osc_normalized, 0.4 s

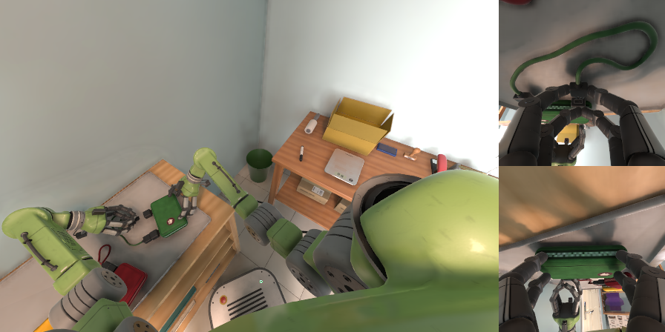R 495 136 53, -14 63 -77, -97 -23 0, 103, tips 18 -59 147, 18 59 146, -18 59 146, -18 -59 146. L 511 328 45, 13 -59 -80, 98 22 0, 22, tips 19 14 147, 18 -24 147, -18 -5 143, -18 5 143. Base. Head -22 52. Camera 104 -26 707, 57 -23 -79, -37 -93 0

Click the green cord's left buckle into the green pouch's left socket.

[0.000, 0.000, 0.000, 0.000, 0.000, 0.000, -0.63, 0.000, 0.000, 0.000, 0.000, 0.000, 0.000, 0.000, 0.000, 0.000, 0.000, 0.000, 0.000, -0.001, -0.011, 0.000, 0.000, 0.000, 0.000, 0.89, 0.000, 0.000, 0.000, 0.000, 0.000, 0.000, 0.000, 0.000, 0.000, 0.000, 0.000, 0.000, 0.000, 0.000, 0.000, 0.000, 0.000]
